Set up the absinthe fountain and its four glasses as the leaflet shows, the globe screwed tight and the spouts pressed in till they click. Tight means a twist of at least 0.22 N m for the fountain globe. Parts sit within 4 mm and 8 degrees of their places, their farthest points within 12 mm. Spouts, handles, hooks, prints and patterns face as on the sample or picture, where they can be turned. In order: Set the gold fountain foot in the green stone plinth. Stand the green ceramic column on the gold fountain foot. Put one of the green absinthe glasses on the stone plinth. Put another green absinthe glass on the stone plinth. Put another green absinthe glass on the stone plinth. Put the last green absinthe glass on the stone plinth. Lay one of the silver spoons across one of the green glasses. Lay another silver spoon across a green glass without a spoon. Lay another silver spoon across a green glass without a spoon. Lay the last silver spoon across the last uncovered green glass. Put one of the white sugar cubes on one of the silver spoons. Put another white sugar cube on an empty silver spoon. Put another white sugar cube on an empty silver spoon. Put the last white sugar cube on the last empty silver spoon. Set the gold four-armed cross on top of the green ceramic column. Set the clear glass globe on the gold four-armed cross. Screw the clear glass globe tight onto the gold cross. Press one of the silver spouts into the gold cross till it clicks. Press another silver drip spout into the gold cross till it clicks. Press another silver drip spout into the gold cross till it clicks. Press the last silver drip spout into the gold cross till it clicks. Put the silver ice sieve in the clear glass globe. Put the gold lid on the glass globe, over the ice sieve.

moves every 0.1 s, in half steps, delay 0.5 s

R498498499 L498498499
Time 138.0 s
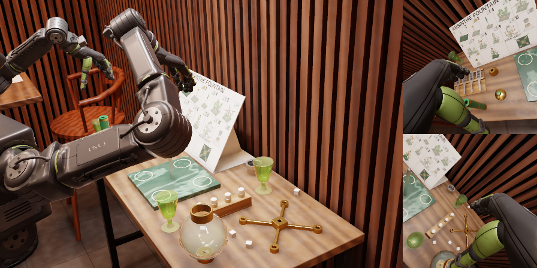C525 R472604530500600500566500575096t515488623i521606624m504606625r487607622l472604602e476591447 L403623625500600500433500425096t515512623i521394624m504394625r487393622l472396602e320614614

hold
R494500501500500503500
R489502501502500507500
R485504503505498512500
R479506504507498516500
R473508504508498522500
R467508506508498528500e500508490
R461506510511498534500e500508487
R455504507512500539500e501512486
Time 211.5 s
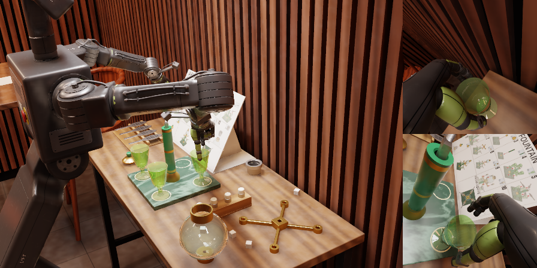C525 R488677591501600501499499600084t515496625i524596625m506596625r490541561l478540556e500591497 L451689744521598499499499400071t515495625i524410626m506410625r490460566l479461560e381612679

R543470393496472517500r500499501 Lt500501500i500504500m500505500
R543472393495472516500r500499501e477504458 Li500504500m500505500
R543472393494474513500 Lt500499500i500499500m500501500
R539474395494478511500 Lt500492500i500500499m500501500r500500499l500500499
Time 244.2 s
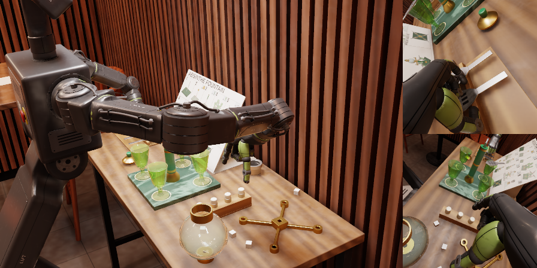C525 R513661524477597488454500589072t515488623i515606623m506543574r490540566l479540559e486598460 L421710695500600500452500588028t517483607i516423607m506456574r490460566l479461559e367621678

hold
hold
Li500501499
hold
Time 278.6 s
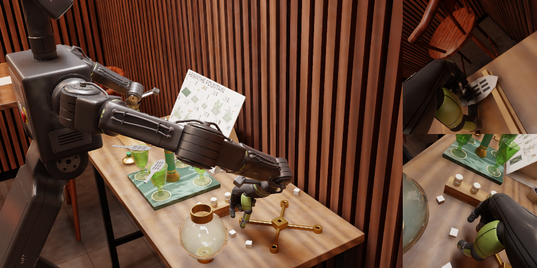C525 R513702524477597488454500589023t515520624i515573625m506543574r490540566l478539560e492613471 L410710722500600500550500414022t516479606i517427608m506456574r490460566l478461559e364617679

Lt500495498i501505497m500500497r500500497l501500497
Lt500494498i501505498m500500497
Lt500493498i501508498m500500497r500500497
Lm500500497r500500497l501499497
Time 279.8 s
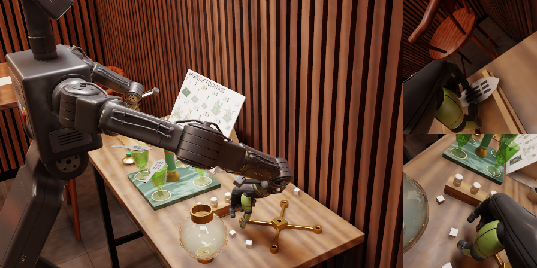C525 R513702524477597488454500589023t515520624i515573625m506543574r490540566l478539560e492613471 L410710722500600500550500414020t516478607i517431608m506456566r490460559l479460553e364617679

L564454434500552500500e495480503
L565456429500558500500e493484502
L563460430500562497500r500499499l500499499e492488501
L559466434498562499500e492488501
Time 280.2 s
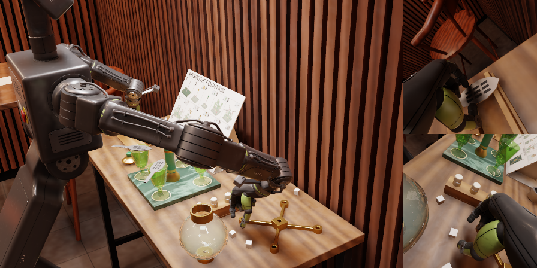C525 R513702524477597488454500589023t515520624i515573625m506543574r490540566l478539560e492613471 L413704720500600500545500411019t516478607i517431608m506456564r491459558l479460552e362614679

L551470438500562500500e494490501
L549470440500562500500e494490501
L544474440498562499500e494488501
L542476442498560499500
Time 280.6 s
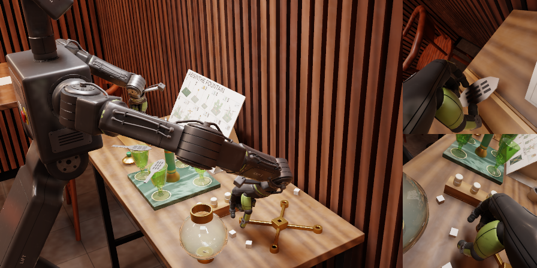C525 R513702524477597488454500589023t515520624i515573625m506543574r490540566l478539560e492613471 L427695705500600500504500400020t516478607i517431608m506455562r490458557l478459551e360611680

L541476443498560499500
L540478442498562499500
L537480442500562497500
L537480442500562497500
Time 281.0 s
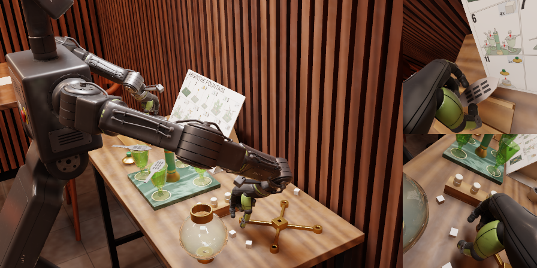C525 R513702524477597488454500589023t515520624i515573625m506543574r490540566l478539560e492613471 L439689690499600500454500411020t516478607i517431608m506455562r490458556l478458551e359608680

L536480444500562500500
L536482444500560500500e526484503
L536484444500562500500
L534484443498562499500
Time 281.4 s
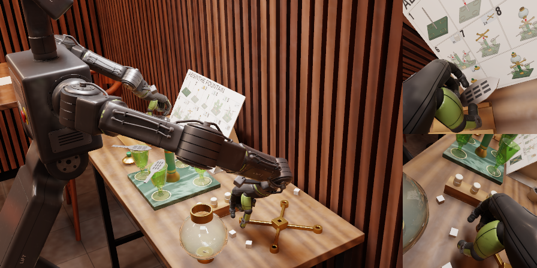C525 R513702524477597488454500589023t515520624i515573625m506543574r490540566l478539560e492613471 L447685679500600500423500437020t516478607i517431608m506455562r490458556l478458551e359607680

L531486443498562499500
L531484443501562498500
L531486440501562498500
L529488439500562500500
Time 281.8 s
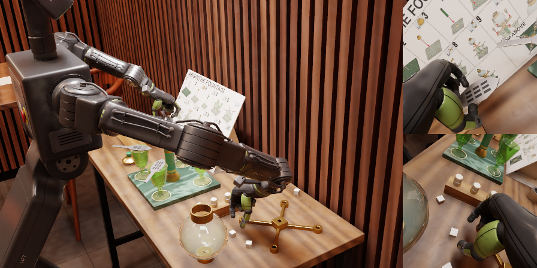C525 R513702524477597488454500589023t515520624i515573625m506543574r490540566l478539560e492613471 L456681667500600500402500478020t516478607i517431608m506455562r490458556l478458551e363604681

L531488437500562500500
L529488436500562500500
L529490433498562499500
L529490433498562499500
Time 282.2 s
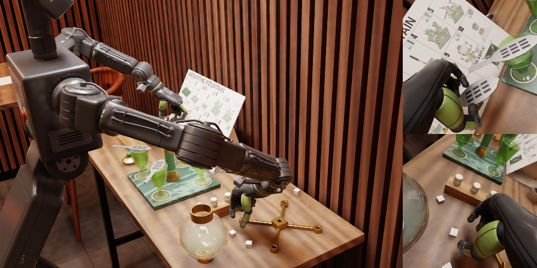C525 R513702524477597488454500589023t515520624i515573625m506543574r490540566l478539560e492613471 L463679655500600500403500524020t516478607i517431608m506455562r490458556l478458551e373601681

L530490432500562500500e576518477
L530492429500562500500e585516469
L531492424498562499500e588518461
L530494422498562499500
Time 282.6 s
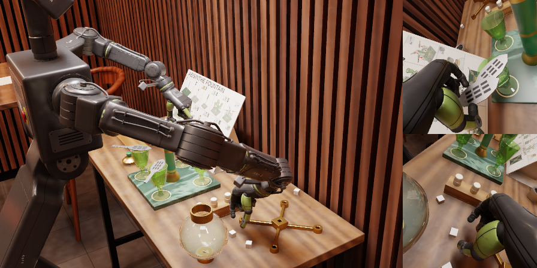C525 R513702524477597488454500589023t515520624i515573625m506543574r490540566l478539560e492613471 L470677641500600500423500564020t516478607i517431608m506455562r490458556l478458551e385603679

L533496416501562498500
R497498500 L535496413501560498500
L538498407500558500500e598514415
L538504407500554500500e590512406
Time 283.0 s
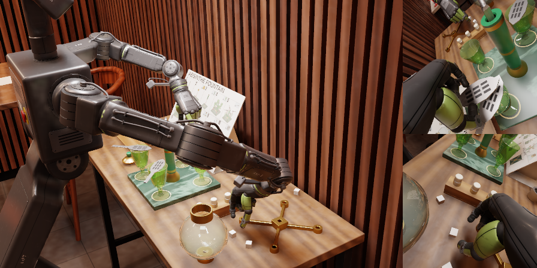C525 R513702524477597488454500589023t515520624i515573625m506543574r490540566l478539560e492613471 L478675623500600500466500594020t516478607i517431608m506455562r490458556l478458551e402607672

L532510426501542498500e571512413
L522514448498528499500
L510510475498514499500
hold
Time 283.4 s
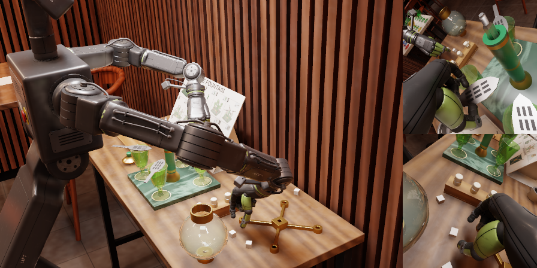C525 R513703524477597488454500589023t515520624i515573625m506543574r490540566l478539560e492613471 L486675604499600500510500599020t516478607i517431608m506455562r490458556l478458551e422611658

hold
hold
hold
hold
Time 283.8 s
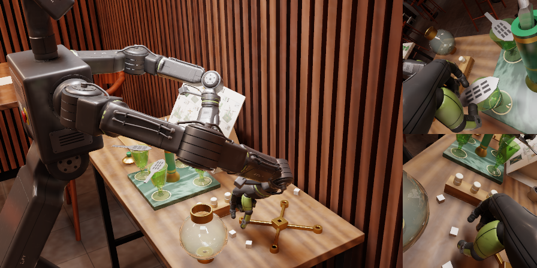C525 R513703524477597488454500589023t515520624i515573625m506543574r490540566l478539560e492613471 L491678594500600500528501596020t516478607i517431608m506455562r490458556l478458551e433614643

hold
hold
L495496503
hold
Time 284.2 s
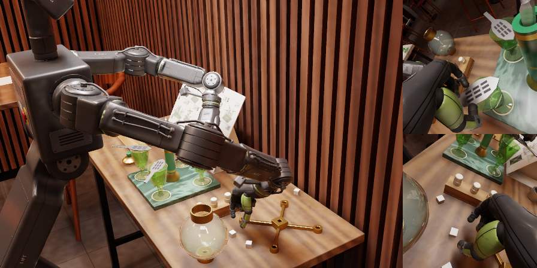C525 R513702524477597488454500589023t515520624i515573625m506543574r490540566l478539560e492613471 L491678594500600500528500596020t516478607i517431608m506455562r490458556l478458551e433614643

hold
hold
L497508497
L495518496
L495520496
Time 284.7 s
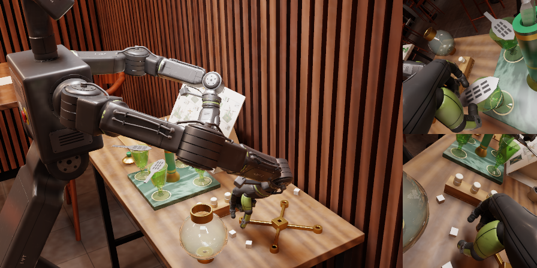C525 R513703524477597488454500589023t515520624i515573625m506543574r490540566l478539560e492613471 L490678595500600500528500596020t516478607i517431608m506455562r490458556l478458551e433613644

L496514499500498500500
L497508500
hold
hold
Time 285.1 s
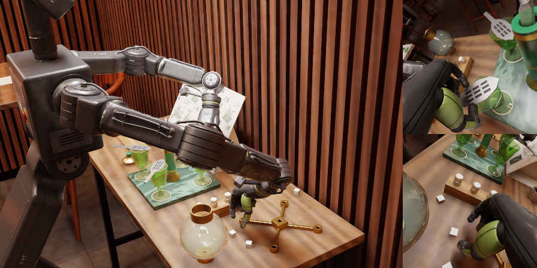C525 R513703524477597488454500589023t515520624i515573625m506543574r490540566l478539560e492613471 L490679594500600500528500596020t516478607i517431608m506455562r490458556l478458551e433615643

hold
Lt500496499i500504499
L496496502500502500500t500501500i500501500
L496494502t500502500i500498500
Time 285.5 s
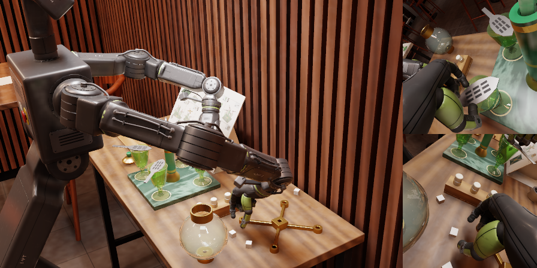C525 R513703524477597488454500589023t515520624i515573625m506543574r490540566l478539560e492613471 L490682594500600500527500596020t516478607i517431608m506455562r490458556l478458551e433616643

L497490500t499505500i499495500
L497482500t500503500i499494500m500501502r500501502l500501501
L497478500m500501506r500500504l500501503
L497484500i500499499m500500507r500501503l500502506
Lt500499499m500499507r500501507
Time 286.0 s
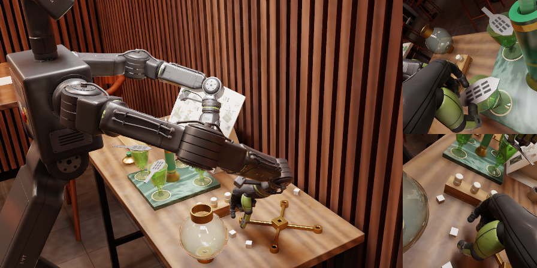C525 R513703524477597488454500589023t515520624i515573625m506543574r490540566l478539560e492613471 L490682594500600500528500596020t516478607i517431608m506455562r490458556l478458551e433616643

Lm500500506r500501505l500501502
Lr500501505l501500502
R496498499500498500500t500505500i500497500 L495496503t500502500i500497500m500501503r500500502
R484508495500490500500 L489484514501498498500r500500502
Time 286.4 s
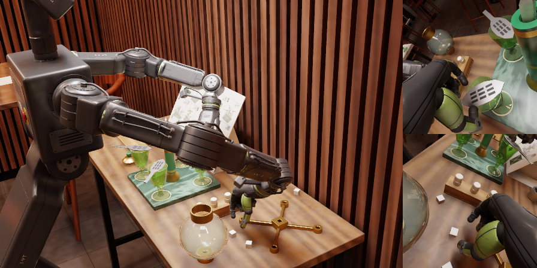C525 R513703524477597488454500589023t515520624i515573625m506543574r490540566l478539560e492613471 L490679594500600500528500596026t516482607i516425608m506456566r490458559l478459552e433615643

R472520493500482500500t500505500i500497500 L482472529501494498500l500500502e481476533
R475532495498484499500t500504500i500497500 L465462552500488500500e466472555
R486536499t500504500i500497500 L450460570499484502500e439474574
R493532499500498500500i500497500 L436460582500478500500e420472585
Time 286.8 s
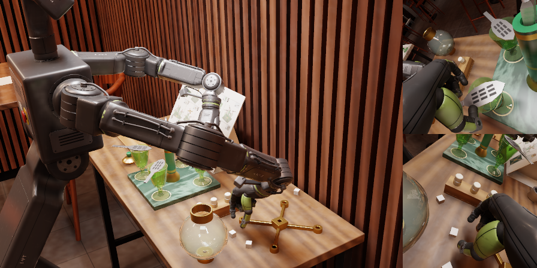C525 R513703524477597488454500589023t515521624i515573625m506543574r490540566l478539560e492613471 L490679594500600500528500596025t516481606i516426608m506456573r490460565l478461557e433614644

R497522500t500504500i500497500 L426464584500472500500e405472585
R497510500t500504500i500497500 L419466581500470500500e393476578
Ri500497500 L414472577499468502500e386482567
Rt500504500i500502500 L411478572499466502500e382482556
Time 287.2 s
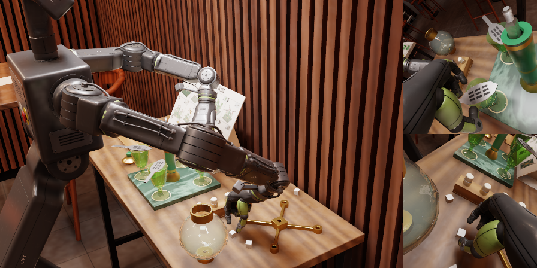C525 R509708522478597486445500584015t515527624i515570625m506543574r490540566l478539560e492616473 L485673602500600500522500598028t516483606i516423608m506457574r490460566l478461559e425609656

Rt499504500i499503500 L403482568499466502500e372484546
Rt499504500 L398482561500466500500
Rt499505500 L395484556500466500500
Rt500505500 L393490549500468503500
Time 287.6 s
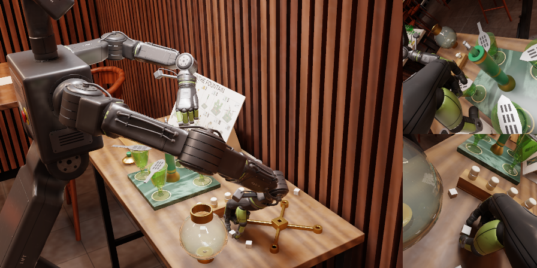C525 R508712522478596486445500583009t515531624i516567625m506543574r490540566l478539560e492618475 L469665620501600500501500600028t516483606i516423608m506457574r490460566l478461559e402603673

Rt500506499i500501500 L392490544500472503500
Rt500506499 L394490538500476500500
L402492531500480500500
Rt499504500 L423500525502486501500
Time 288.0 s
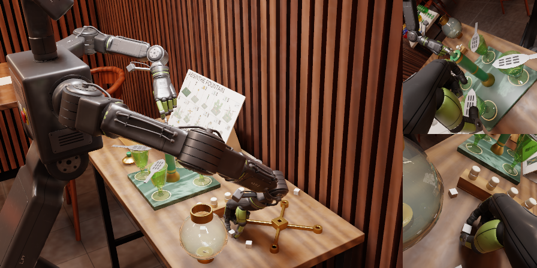C525 R509712522478597486445500584008t515533625i515569625m506543575r490540566l478539560e492618475 L448662634501600500475500597028t516483606i516423608m506457574r490460566l478461559e371601681

Ri500501500 L446506518500490503500
Rt500503500 L472506508
Rt500502499i500496500m500500499r500500499l501500499
Rm500500497r500500497l500500497 L498498499500500500500
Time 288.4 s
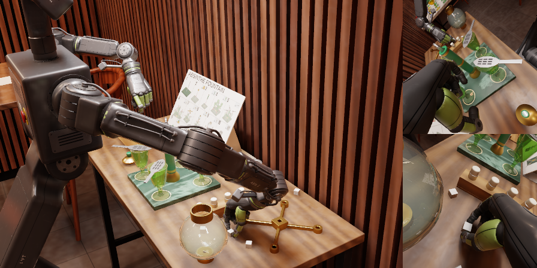C525 R508712522478596486445500584003t516539624i515570625m506543575r490540566l478539560e492618475 L426660643501600500456500590028t516483606i516423608m506457574r490460566l478461559e342601677

Rt500503498i500494499
Rt500504499m500500497r500500497
Ri500496499m500500497r500501498l501500498
Rt500504499m500500497r500501498
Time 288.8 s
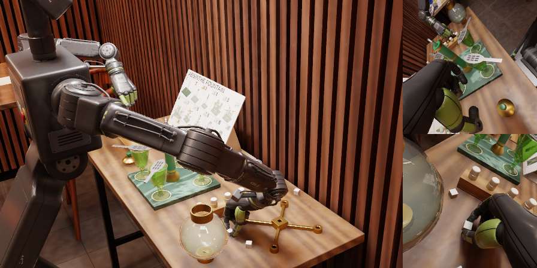C525 R508712522478596486445500584001t515541625i515571625m506543575r490540566l478539560e492619475 L416661646500600500451500587028t516483606i516423608m506457574r490460566l478461559e334601673

Rr500501498
L501500498
hold
hold
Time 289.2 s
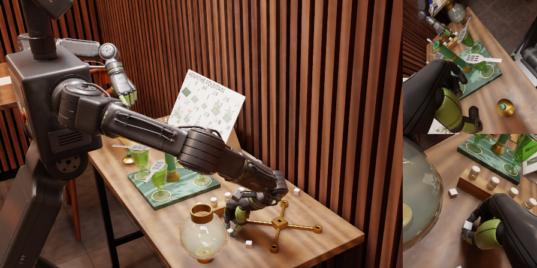C525 R508712523478596486445500583000t515541624i515568625m506543571r490540563l478540557e492619475 L416661646500600500451500587028t516483606i516423608m506457574r490460566l478461559e334601673

hold
Lt500501501i499499502
Lt501505508i498493510
Lt502514515i498483516
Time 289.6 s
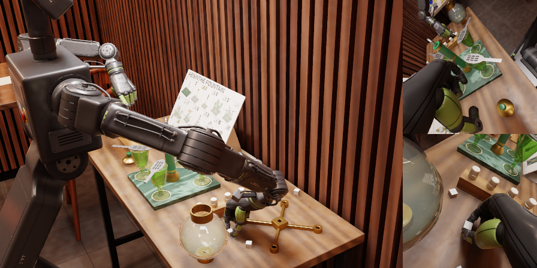C525 R508712523478596486445500584000t515541624i515569625m506543569r490541561l479540556e492619475 L416661646500600500451500587028t516483606i516423608m506457574r490460566l478461559e334601673

Lt500523516i500478514
Lt500523509i501483507
Lt498515502i501489500
Lt498507499
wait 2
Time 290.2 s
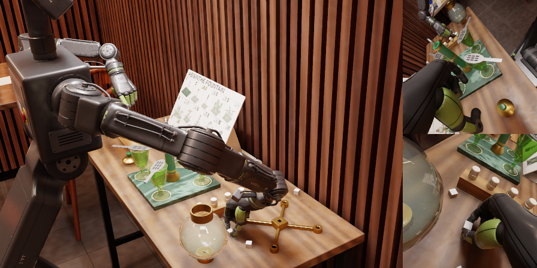C525 R508712522478596486445500584000t515541624i515569625m506543569r490541561l479540556e492619475 L416661646500600500451500587044t518492618i514410621m506457574r490460566l478461559e334601673

R495482503
R487464510
R468448526
R447440542500502500500e495462475
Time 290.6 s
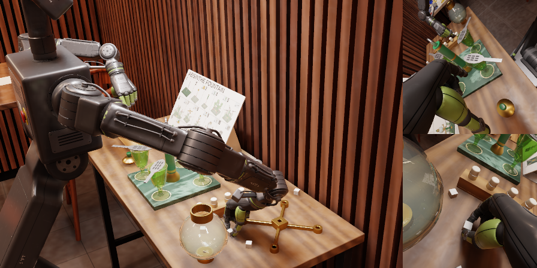C525 R508712522478596486445500584000t515541624i515569625m506543569r490541561l479540556e492619475 L416661646500600500451500587070t516511623i515395624m506457574r490460566l478461559e334601673

R430432557500504500500e495460478
R421428565e497462485
R419430571502504501500e503468497 L498498499
R418434572e506474508
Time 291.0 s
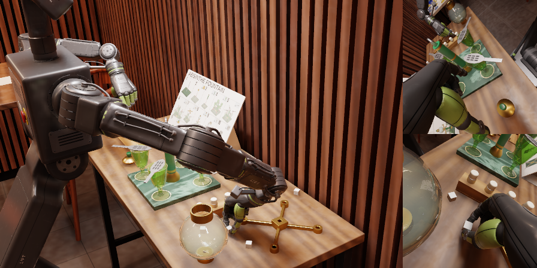C525 R507708524478597486445500584000t515541624i515569625m506543569r490541561l479540556e492615472 L416661646500600500451500587072t515512623i515394624m506457574r490460566l478461559e334601673

R418436575499504502500e514474524
R418440578500506500500e519470536
R414446580
R413450578500504503500
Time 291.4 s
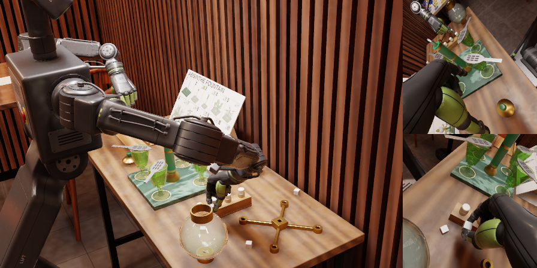C525 R492693537479597486447500585000t515541624i515569625m506543569r490541561l479540556e491607469 L416661646500600500451500587072t515512623i515394624m506457574r490460566l478461559e334601673

R414460580
R420474576500504500500e523472591
R435492561e517476584
R453504542e509492564
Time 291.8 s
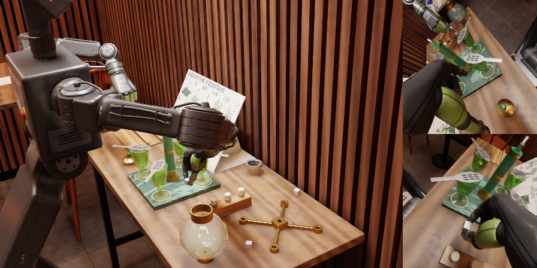C525 R472679557478597487450501586000t515541624i515569625m506543569r490541561l479540556e495601476 L416661646500600500451500587072t515512623i515394624m506457574r490460566l478461559e334601673

R475506518e503502534
R492500504e502498507
Rt499503499l500501499
hold
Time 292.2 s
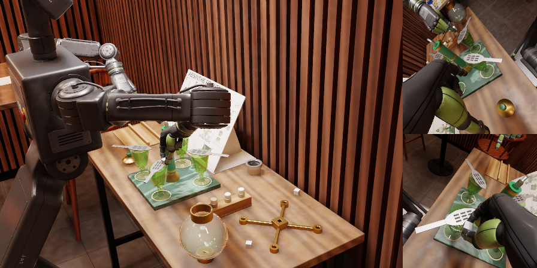C525 R457673572478597487451501587000t515541624i515569625m506543569r490541561l479540556e500595494 L416661646500600500451500587072t515512623i515394624m506457574r490460566l478461559e334601673

hold
hold
R502508491500504500500
R507516485500510500500
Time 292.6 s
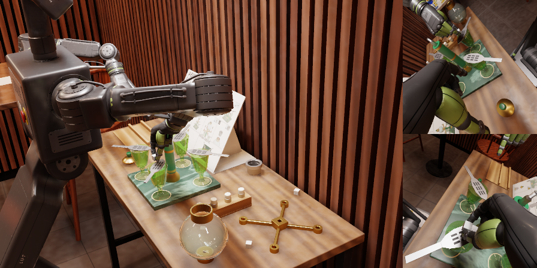C525 R453674576477597487452500588000t515541624i515569625m506543569r490541561l479540555e500595498 L416661646500600500451500587072t515512623i515394624m506457574r490460566l478461559e334601673

R506518487
R502514491
R500508497
hold
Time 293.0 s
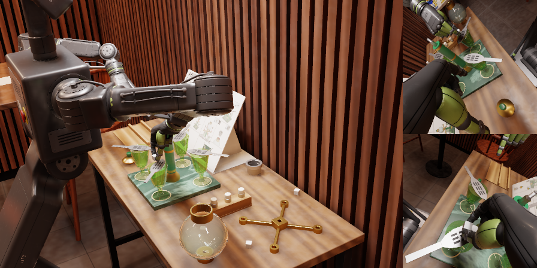C525 R453674576477597488452500588000t515541624i515569625m506543569r490541560l479541555e500595498 L416661646500600500451500587072t515512623i515394624m506457574r490460566l478461559e334601673

R498500499
hold
hold
hold
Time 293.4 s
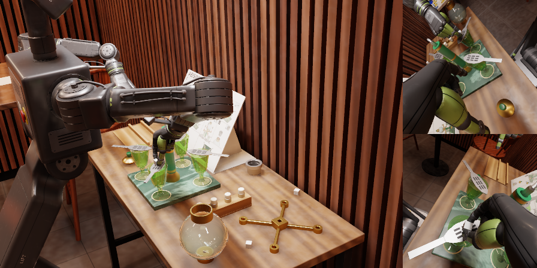C525 R454678574477597488456500590000t514541624i515569625m506543569r490541560l479541555e500597496 L416661646500600500451500587072t515512623i515394624m506457574r490460566l478461559e334601673

R500498497500502500500t500502500i500498500
R500496497t500501500i500499500
R500494497t500498500i500502500
R500492497t500496500i500504500
R500480497t500487500i500506500m500500501r500500501l500500501
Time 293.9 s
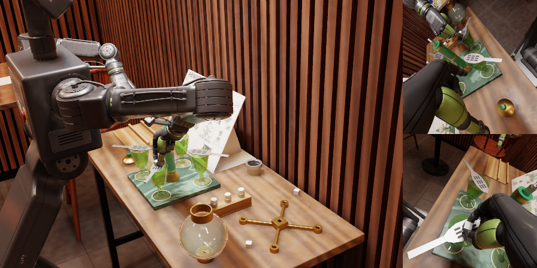C525 R454679574477597488456500590000t514541624i515569625m506543569r490541560l479541555e500597497 L416661646500600500451500587072t515512623i515394624m506457574r490460566l478461559e334601673

R497472497t500486500i500504500m500500502r500499503l500499502
R498478499i500499500m500500504r500498503l500498503
Ri500494500m500500504r500499503
R500498497i500493500m500500503r500500502l500500502
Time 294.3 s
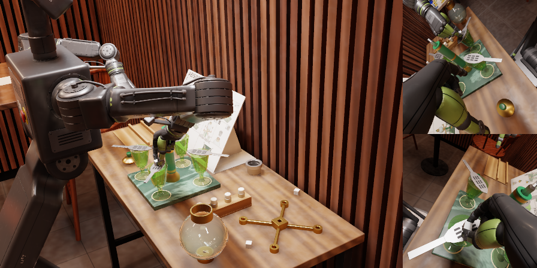C525 R454678574477597488456500590003t514539624i515571625m506543569r490541560l479541555e500596496 L416661646500600500451500587072t515512623i515394624m506457574r490460566l478461559e334601673

Rt501500500m500500502r500500502
Rr500500502l501500502
Ri500499500
R503494490501498498500t500495500i500505500
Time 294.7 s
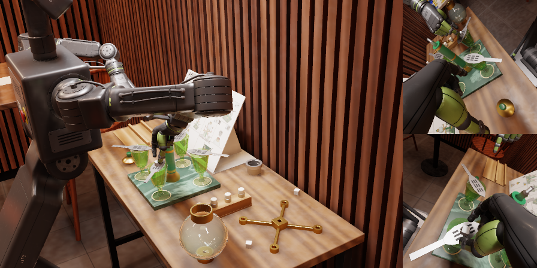C525 R454674574477597488456500590017t514526624i515572625m506543572r490540564l478539558e500594495 L416661646500600500451500587072t515512623i515394624m506457574r490460566l478461559e334601673

R513484475503492497500
R526484452505480494500e490500443
R542494426507466488500t500498500e483508426
R552508414510454485500e478520425
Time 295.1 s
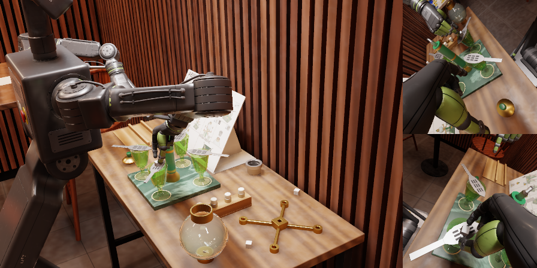C525 R454674574477597488456500590015t515526624i515568625m506543574r490540566l479539560e500594495 L416661646500600500451500587072t515512623i515394624m506457574r490460566l478461559e334601673

R557522415513446485500e478526433
R555534421517444485500e481526448 Le502498501
R553542429517442485500
R552552434519442487500
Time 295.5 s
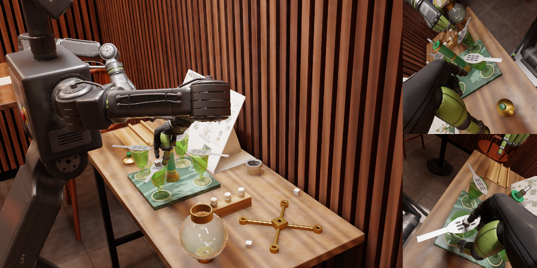C525 R460672565484598489444500583022t515521624i515573625m506543574r490540566l479539560e498595484 L416661646500600500451500587072t515512623i515394624m506457574r490460566l478461559e334601673

R552564439519442490500
R552568442520444491500
R551572441519448492500e497524497
R546568447517458495500
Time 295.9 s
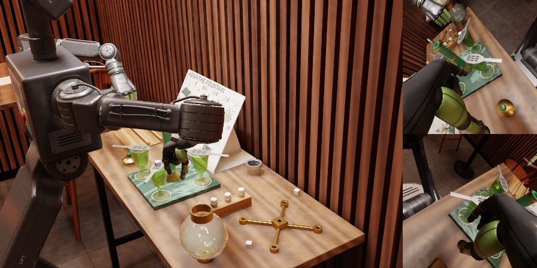C525 R472679548498600497416500554022t515521624i515573625m506543574r490540566l479539560e493600471 L416661646500600500451500587072t515512623i515394624m506457574r490460566l478461559e334601673

R534554458511470499500
R520532472507482498500
R509512489
hold
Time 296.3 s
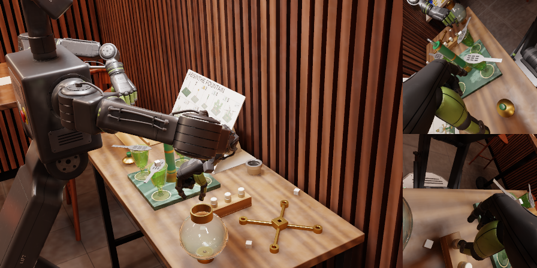C525 R483694535502599512401500516022t515521624i515573625m506543574r490540566l479539560e491607468 L416661646500600500451500587072t515512623i515394624m506457574r490460566l478461559e334601673

R497498500
hold
hold
hold
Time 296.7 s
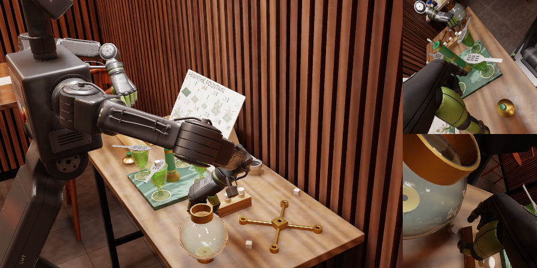C525 R489702529500598518400500501022t515521624i515573625m506543574r490540566l479539560e491610469 L416661646500600500451500587072t515512623i515394624m506457574r490460566l478461559e334601673

R491514498500496500500t500506500i500495500
R487530497500494500500
R490536497500496500500i500495500
R496532499t500505500i500494500
R498526499t500504500i500495500
